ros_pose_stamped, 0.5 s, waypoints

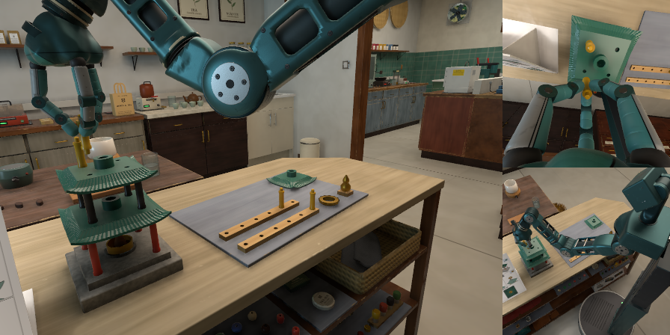R 602 108 290, -1 0 -100, -75 -66 1, 9, tips 0 -12 152, 12 7 152, -10 6 152. Base. Camera 164 429 360, 40 -87 -30, -91 -40 -4
pose: {position: {x: 0.6016, y: 0.1083, z: 0.2899}, orientation: {x: 0.912, y: -0.411, z: -0.002, w: 0.003}}
gripper: {position: 0.0087}
thumb: {thumb_x: 0.0000, thumb_y: -0.0124, thumb_z: 0.1517}
index: {index_x: 0.0122, index_y: 0.0070, index_z: 0.1520}
middle: {middle_x: -0.0099, middle_y: 0.0057, middle_z: 0.1520}
base: {forward: 0.0000, left: 0.0000, turn_left: 0.000}

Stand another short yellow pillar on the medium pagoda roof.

pose: {position: {x: 0.6032, y: 0.1125, z: 0.2764}, orientation: {x: 0.913, y: -0.409, z: 0.000, w: -0.002}}
gripper: {position: 0.0000}
thumb: {thumb_x: 0.0000, thumb_y: -0.0027, thumb_z: 0.1466}
index: {index_x: -0.0010, index_y: -0.0005, index_z: 0.1446}
middle: {middle_x: 0.0030, middle_y: -0.0017, middle_z: 0.1438}
base: {forward: -0.0002, left: 0.0000, turn_left: 0.000}
